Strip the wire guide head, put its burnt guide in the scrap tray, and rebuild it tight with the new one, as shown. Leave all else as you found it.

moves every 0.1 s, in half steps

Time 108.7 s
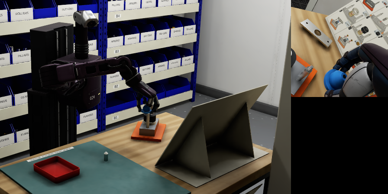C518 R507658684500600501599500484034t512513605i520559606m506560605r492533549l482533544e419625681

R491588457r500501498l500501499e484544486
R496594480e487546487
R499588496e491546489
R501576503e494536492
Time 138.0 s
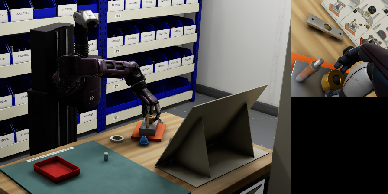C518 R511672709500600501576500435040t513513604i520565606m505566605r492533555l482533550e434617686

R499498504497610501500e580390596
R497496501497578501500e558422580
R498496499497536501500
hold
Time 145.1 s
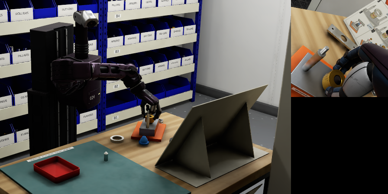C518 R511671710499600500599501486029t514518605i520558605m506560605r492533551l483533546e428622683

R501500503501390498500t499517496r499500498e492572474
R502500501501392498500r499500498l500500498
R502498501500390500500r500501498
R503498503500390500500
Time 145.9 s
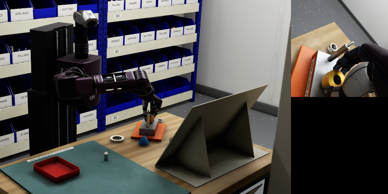C518 R510671710501600500555499583028t516518605i520558605m505559605r492534548l482534543e435634680

hold
hold
R501500503
Rt494517495m501493498r500501499l500501499
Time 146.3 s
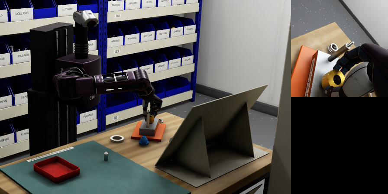C518 R510671709501600500555500584028t515518605i520558605m505559605r491535548l482534543e435634680

hold
hold
Rt496515496
Rt498507499i500497500m500496499
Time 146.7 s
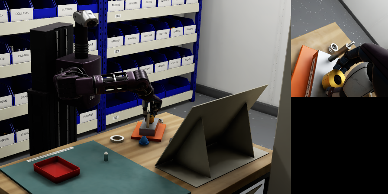C518 R510671709501600500555500584028t513518604i520558605m506560606r491536547l482535542e435634680

R505498504499504502500t501500500i500501500m499500500
R507498504500516500500t500498500i500502500m500502500
R505500504500532500500t500496500i500504500m500504500
R501500503499564502500t499497500i500505500m500505500
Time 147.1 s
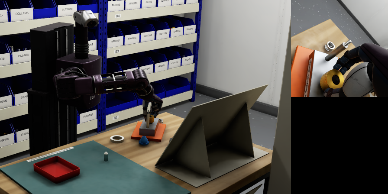C518 R511671709501600500564500577035t514514605i520561605m506562606r491536547l482535542e433634680

R499500502499592502500i500503500
R499498504500606500500m500503500r500500501l500500501e461470504
R499498504501608498500i500501500m500501500l500499503
R501498504503610499500t499500500r500498505
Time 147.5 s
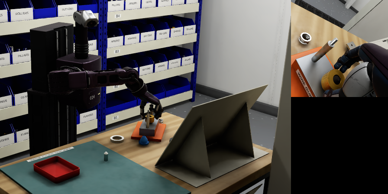C518 R511671709500600499599500517040t514512605i520564605m506566606r491536548l481535543e426629680

R501498503500612500500r500499504l501498504
R502498501500612500500i500501501l500500503e550446527
R501500503500614500500r500500502e565424545
R501500503499614502500i500501500l500500501e577398574
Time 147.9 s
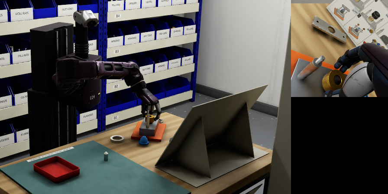C518 R511671710500600501581501441041t513512605i520565606m506566606r491535552l481534547e435618686

R499498502497608501500r500500502l500500501e577390597
R498496499496574501500e552424577
R498496499497532501500r500500502l500500501
hold
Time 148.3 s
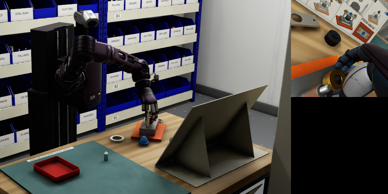C518 R511671710501600500540500409041t513512605i520566605m506566606r491534554l481534549e445603700

R498500499500502500500
R501500504
hold
Rt500505500i500495500m500494500l501499501
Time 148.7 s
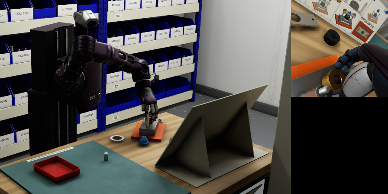C518 R511671709501600500540500408041t513512605i520566605m506566606r491534555l481534549e446603700

hold
R499498502500498500500t500505500i500495500m500494500
R499498502500496500500t500505500i500495500m500499499
R499498502500494500500t499500500i500495500
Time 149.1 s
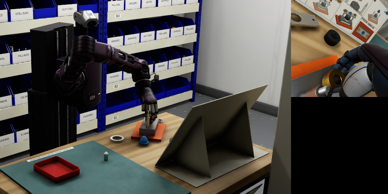C518 R511671709501600500541500409031t513517605i520560605m506562606r491534555l482533550e445603700

R499500502500488500500t500501499i499500500m500498499
R499500502500474500500t500507498i499498499m500495499
R499500502500442500500t501514497i499495499m499492499r500500498l500500498e456518468
R501498504500410500500t501518496i499492498m499491498l501500498e434554440
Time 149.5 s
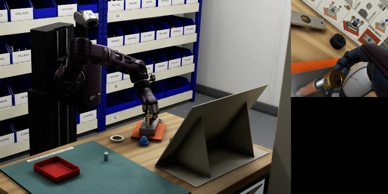C518 R511671709500600500560500420029t514517604i520559605m505560605r492534555l482533549e441605696

R501498504500392500500t500518496r500500498e426598418
R499498502500388500500i499492498r500500498l501500498e432610427
R500498500500390500500r500500498
R501498503500390500500t499517495r500500498l500500498
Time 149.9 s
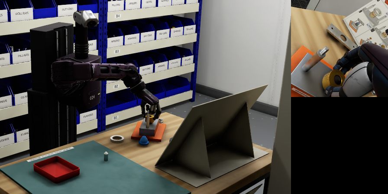C518 R511671710499600500599501485028t514518604i520558605m505560605r492534552l483533547e428623682

R501498503501392498500
R502500501501394498500t498517496r500500498l500500498
R502498501501390498500
R503498503500390500500
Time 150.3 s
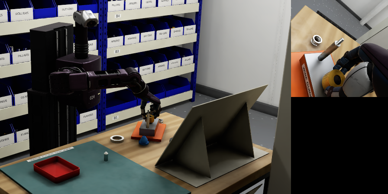C518 R510671710500600499581500558028t515518604i520558605m505559605r492534550l482533545e429631680

R503498503502418501500t497517496r500501498l500501499
R505498504502460501500e526500504
hold
Rt495517496i500493499r500501499l500501499
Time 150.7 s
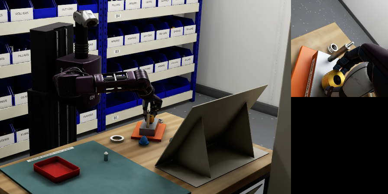C518 R510671710501600500555500584028t515518605i520558605m505559605r492535548l482534544e435633680

R501500503500500500500
hold
hold
hold
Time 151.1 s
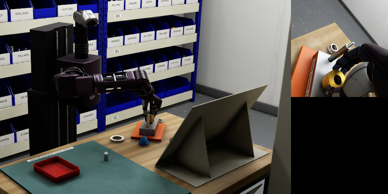C518 R510671710501600500555499584028t513518605i521558605m505559606r492536548l482535543e434633680

hold
R506500502499502502500t498509498i499497499m500496499
R508498503499506502500t501500500i500499500m500499500
R507498504499514502500t500498500i500502500m500502500
R505500504500530500500t499496500i500504500m500504500
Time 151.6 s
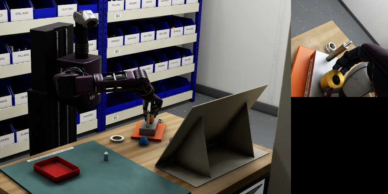C518 R511671710500600500561500579033t514514605i521559605m505560606r492536548l482535543e434633680

R501500503499564502500t498496500i500508500m500506500r500500501l500500501
R499500502499594502500r500499504l500499503
R499498504500606500500t499499500i499503500r500499503e460466506
R499498504501606498500t500501500r500498503l501499504
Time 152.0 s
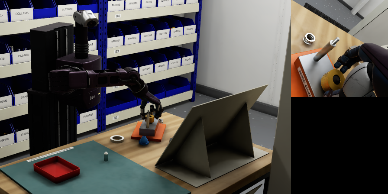C518 R511671709500600500596501527042t513512605i520566605m505566606r492534551l482534546e427629680

R501498504501608498500r500498503
R501498503500610500500l500499503
R502498501500610500500r500500502l500499502e547446528
R500500500500612500500
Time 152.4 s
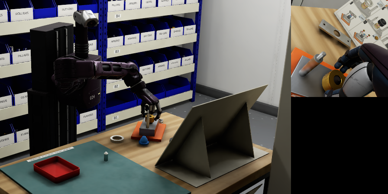C518 R511671709500600501587500451040t513513605i520566605m505566606r492533554l482533549e431619684

R499500502500614500500l500500501e576420563
R499500502499610502500r500501501e581398592
R499496502497580501500e559418583
R499496502496536501500
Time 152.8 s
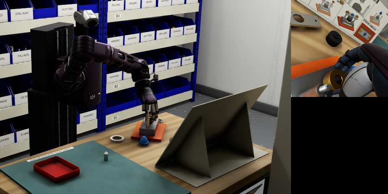C518 R511671710501600500541500409040t513513605i520566605m505566606r492534555l482533550e445603699

Rr500500501
hold
hold
hold
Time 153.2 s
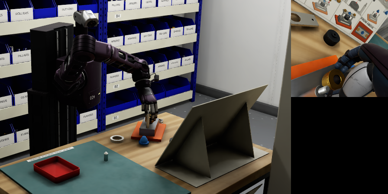C518 R511671709500600500540499408040t513513605i520566605m505566606r492534556l482533550e446602700

Rt500506500i500495500m500494500
R499500502502498501500
Ri500495500m500494500
R499498502500494500500i500494500m500499500
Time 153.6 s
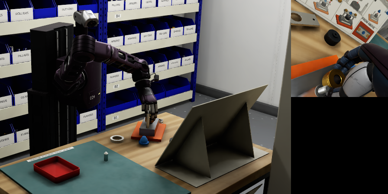C518 R511671709500600500541500409031t513517605i520561606m505561606r492534556l482533550e445602700

R499498502498486499500t500500499i500494500
R499500502500472500500t500504499i500498500m500497499
R499500502500440500500t500511498i499496499m500493498r500500498l500500499
R501500504500406500500t500514497i499495498m500493497l501500498e431560435
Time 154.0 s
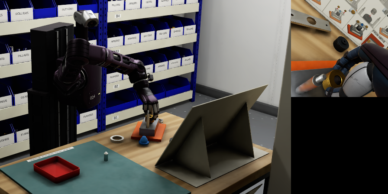C518 R511671709500600500567500426029t514518605i520559606m505560606r492534555l482533549e440605696

R501498504500390500500t500514497i499494498m500493498r500500497e426600418
R499498502500388500500t500515496l501501498
R500498500501390498500t500516496i499493498m500492497r500500498l501500498
R501498503501390498500t499517496m500492497r500500498l500500498e468566470
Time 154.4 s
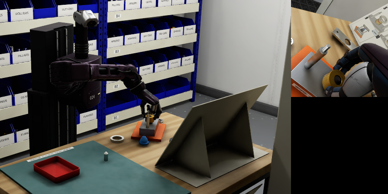C518 R511671710499600500600501497028t514518604i519559605m505559605r492534552l483533547e427622683

R501498503501392498500r500500498l500500498
R502498501500394500500r500500498l500500498
R504498501500390500500t498517496r500500498
R503498503501392498500
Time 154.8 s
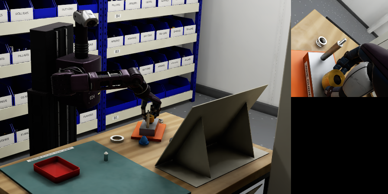C518 R510671710500600499574501567028t515518605i520559605m505559605r492533550l483533545e429631680

R503498503503422499500t497517496m500493498r499501498l500501499e543512504
hold
R505498504500492500500
hold
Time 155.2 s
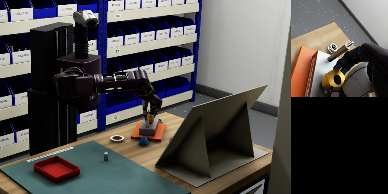C518 R510671709501600500555499583029t515518605i520559605m505559605r492534548l482534544e435633680

R501500503t496517496r500501499l500501499
hold
hold
hold
Rt496516496i500493499r500501500
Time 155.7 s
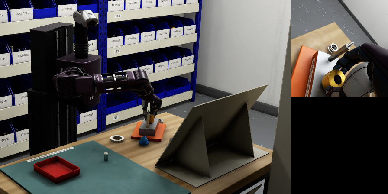C518 R510671709501600500555499583028t514518604i520559605m505560605r492535547l482535543e434633680

R505498504t498508498i500497499m500496499
R505498504499504502500t500499500i499500500m500501500r500499500
R505498504499514502500t500498500i499503500m500502500r500499500
R505498504499530502500t500496500i500505500m500505500
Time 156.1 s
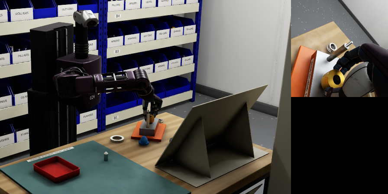C518 R511671709501600500558500581032t515515605i519560605m505560605r492535547l482535543e434633680

R501500503499564502500t499497500i500505500m500505500
R499500502500594500500i500503500
R499498504501608498500m500502500r500500501l500500501e458468505
R501498504501608498500t499500500i500501500r500499503l500499503
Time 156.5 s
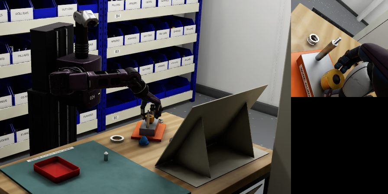C518 R511671709500600500593500535040t514513605i519564605m505565605r492535548l482535543e427629680

R501498504500608500500l500499502
R501498503500608500500r500499505l501498504
R500498500500610500500t499500500r500500504l500500503e546446528
R500500500500612500500e564434542
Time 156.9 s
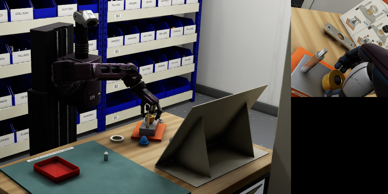C518 R511671709500600501592500461040t513513605i519565605m505566605r492533553l482533547e431620684

R501500503500614500500r500500502l500500501e578408570
R501500503499612502500r500500502l500500501e582394597
R499496502497580501500l501499502e559420583
Rl500500501
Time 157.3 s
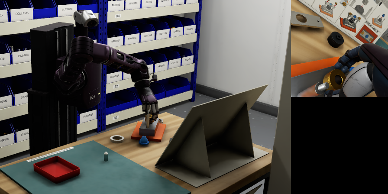C518 R511671710501600501543500410040t513512605i519565605m505566605r492534555l482533549e445602700

R496498499497508501500
hold
Rl501499501
R501500504500500500500t500504500i500497500m500496500
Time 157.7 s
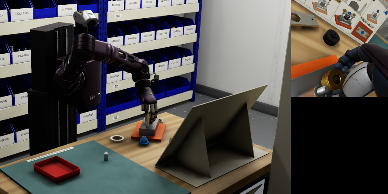C518 R511671709500600500540500408040t513512605i519565605m505566605r492534555l482533550e445601701

R501500503t500505500i500495500m500495500
Rt500505500m500495500
R499498502500498500500t500505500i500496500m500495500
R499498502500494500500t499500500i500496500m500494500
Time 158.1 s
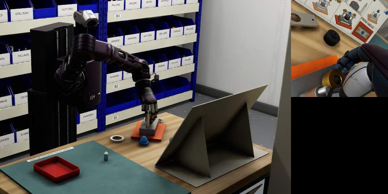C518 R511671709500600500540500409032t513517605i520561605m505561606r492534556l483532550e445601701

R499498502500486500500t500501499i501500500m500499499
R499500504500476500500t500507499i500498500m500497499r500500499l500500499
R501500504500446500500t501515497i500496499m500495498r500500498l500500498
R501498504500412500500t500518496i499492498m500492497r500500497e435560434
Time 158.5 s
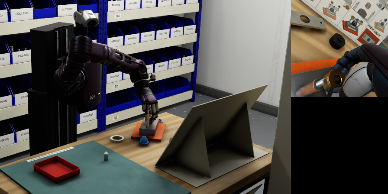C518 R511671709500600500559500419030t513518604i520560605m505560606r492534555l482532549e441604697

R501498504500394500500m500491497l501500498e427600417
R499500502500390500500i499492498m500490497r500500498l501500498
R500498500500390500500r500500498
R501498503500390500500t500517496r500500498l500500498e465566467
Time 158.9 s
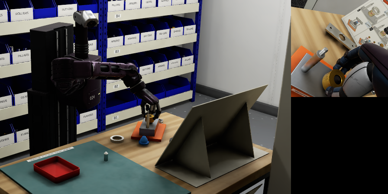C518 R511671710499600500598501483029t514518604i520559605m505560605r492533552l483533547e428621683

R501498503501392498500e488570473
R502498501501392498500r500500498l500500498
R503498503500390500500
R503498503500388500500
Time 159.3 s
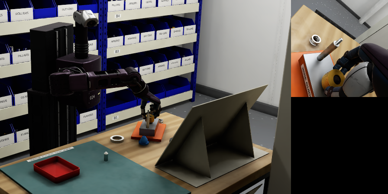C518 R510671709500600499583501556029t515518605i520559605m505559605r492533550l483533545e429632680

R503498503503414499500m500492498r500501498l500501499
R503498505503456499500
R503498505t496518495l500501499e509494503
hold
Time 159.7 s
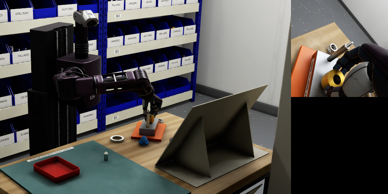C518 R510671709501600500555499584029t515518605i520559605m505559606r492534548l482534544e435634680

Rr499501499l500501499
R501500503500500500500
hold
hold
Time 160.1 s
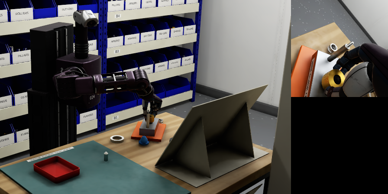C518 R510671709502600500555499584029t514518604i520559605m505559606r491535547l482535543e434634680

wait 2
R503498503499502502500t498510498i499496499m500495498r500501500
R505498504501504504500t500501500i500499500m500499500r500501500
R504498506501514503500t500498500i500502500m500502500r500499500
R504500506499530502500t500496500i500504500m500504500r500499500
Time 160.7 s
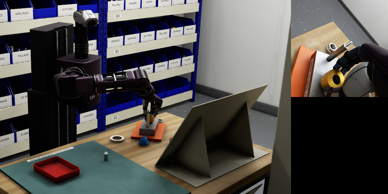C518 R511671709501600500558499581032t515515605i520559605m505560606r491535547l482535543e434634680

R501500503499564502500t499496500i500506500m500507500r500499501l500500501
R499500502499594502500t498497499r500498502l500499503
R499498504500606500500t498499499m500503499r500499505e461470504
R501498504501608498500t499501500l501499504
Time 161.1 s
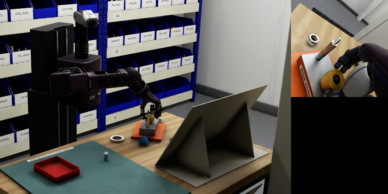C518 R511671709499600499594501535041t513512604i520565605m505566606r492533550l482534545e427630680

R501498504501608498500r500500503
R501498503500612500500r500500502l500499503e527452520
R502498501500614500500r500500502l500499502
R502498501500614500500e566434543
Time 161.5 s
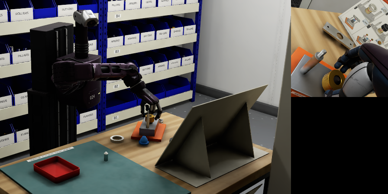C518 R511671710500600501591500459040t513513604i520565605m505566605r492533554l482533549e431621684

R499500502499614502500r500500501l500500501e576408570
R499500502497610501500m501499500r500501501e578394594
R499496502496574501500e553426575
R498496499497532501500
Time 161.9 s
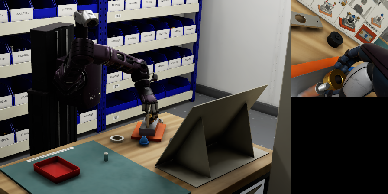C518 R511671710501600500543500410040t513513605i520565605m506566605r492534555l482532550e445603699

hold
R498500499
hold
hold
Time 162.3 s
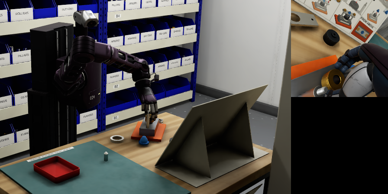C518 R511671709500600500540500408040t513513605i520565605m506565605r492534555l482533550e445603700

Rt500505500i500495500m500495500e500492506
R499500502500498500500
R499498502500496500500i500495500m500495500
R499500502500494500500t499500500i500496500m500495500
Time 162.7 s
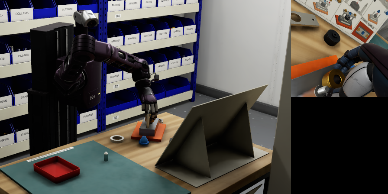C518 R511671709500600500541500409032t513516605i520561605m506561605r492534555l482533550e445602700

R499500502500486500500i500496500m500501500e489498496
R501500504500472500500t500503500i499500500m500499500
R501498504500438500500t500511498i499498499m499497499r500500499l501500499
R501498504500406500500t501516497i499494499m499492498r500500497l501500498e430572424
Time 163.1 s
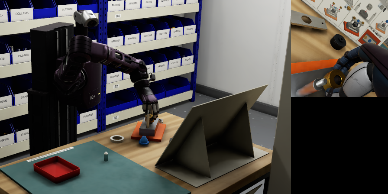C518 R511671710500600500561501421031t513517605i520560605m505562605r492534555l482533550e440604697

R499498504500392500500t501517496i499493499m500490497e425612410
R498500499501390498500i499492498m500489496l501500498
R500500500501390498500t499516496m500489497r500500498l501500498
R500498500501390498500t497516496m500491497r500500498
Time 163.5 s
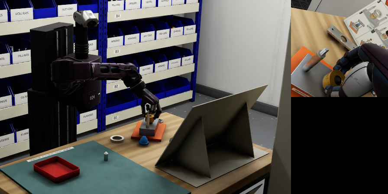C518 R511671710499600500599501486028t516518605i519558605m505559605r492534552l483533547e428622683

R500498500500392500500i500493499r500500498l500500498e491560478
R502498501501392498500
R503500499501388498500t496517496r500500498l500500498
R502500501501390498500e552520501
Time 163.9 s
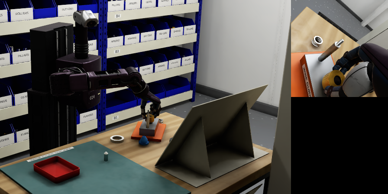C518 R510671710500600499580500560028t516518605i520558605m505559605r492534550l483533545e429632680

R504498501503422499500
R506498502502464501500t495517495i499494498r500501499l500501499
hold
hold
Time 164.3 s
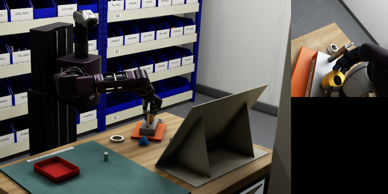C518 R510671710500600500555500584028t516518605i521557605m506559605r492534548l482533544e435633680

R502500501
Rt494517496m500492498r499501499l500501499
hold
hold
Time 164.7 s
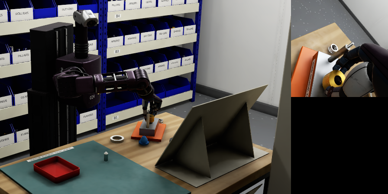C518 R510671710500600500555500583028t514518605i521557605m506560605r491535548l482534543e435633680

Ri499495499r500501499l500501500
R506500502t498508499i499498500m500496499
R508498503500504500500t501500500i500501500m499500500r500499500l500499500
R508498503500514500500t500498500i500502500m500502500r500499501l500499500
